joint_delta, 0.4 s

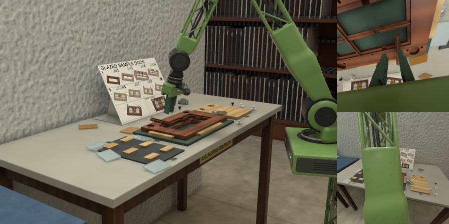R joints -1 26 129 -15 14 36, 690 -6 68, 20 -6 -98, 36 93 2, 26. Torso joints 558. Base. Camera 364 1616 497, 19 -95 -25, -98 -20 0

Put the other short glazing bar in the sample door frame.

R502517449624628395500 B500500500
